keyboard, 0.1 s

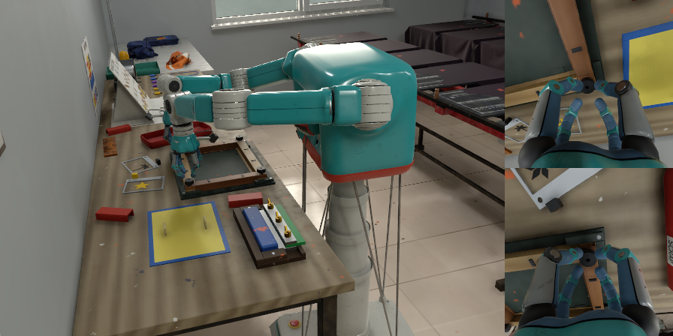R -313 612 1619, 0 100 0, 64 0 77, 30, tips 0 -21 123, 21 0 122, 0 22 122, -22 0 123. L -232 596 1314, 0 100 0, 70 0 -71, 30, tips 0 20 123, 20 0 123, 0 -23 124, -23 0 124. Base. Camera 672, -3 41 91, 100 6 0

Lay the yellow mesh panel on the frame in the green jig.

R> r8 z13 L> r11 s20 q6 z38 thumb 0 9 0 index 9 0 0 middle 0 -8 0 ring -8 0 0
